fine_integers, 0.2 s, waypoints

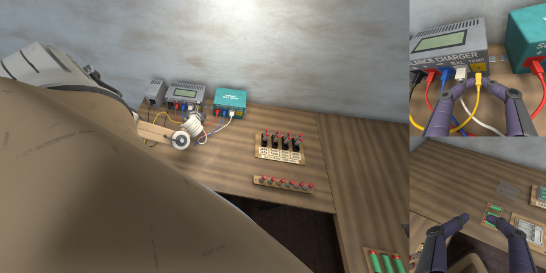R 425 -378 1018, 52 -37 -77, -58 -82 0, 31, tips 0 -24 146, 0 24 146. L 392 448 876, 57 55 -61, 59 -79 -16, 7, tips 0 13 146, 0 -10 146. Base. Head 45 60. Camera 61 48 1512, 35 36 -86, 71 -70 0
42462,-37828,101783,26439,-8379,9578,3119,0,-2404,14607,0,2375,14637,39199,44751,87565,-23975,-6977,-10895,664,0,1339,14585,0,-985,14598,0,0,0,7914,10402

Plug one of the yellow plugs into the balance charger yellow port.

42453,-37830,101781,26437,-8377,9576,3140,0,-2335,14557,0,2409,14646,39771,45168,87528,-23985,-6968,-10914,23,0,-493,13699,0,1877,12894,5,3,-1,7919,10401
